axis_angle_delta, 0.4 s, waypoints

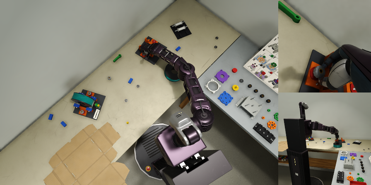R 688 -193 36, 0 0 -100, 98 18 0, 7, tips 6 26 103, 14 54 105, 6 38 58, -8 34 53, -18 33 47. Base. Camera 93 169 1305, 26 -13 -96, -48 -88 -1

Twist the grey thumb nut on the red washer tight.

position: -0.1 0.3 0.1; rotation: 0.52 0.72 -0.46 0.1; gripper: 1.8; thumb: 0.7 -0.8 0.1; index: -0.2 0.6 0.0; middle: 0.0 0.0 -0.1; ring: 0.0 0.0 0.0; little: 0.0 0.0 0.0
base: 0.0 0.0 0.0
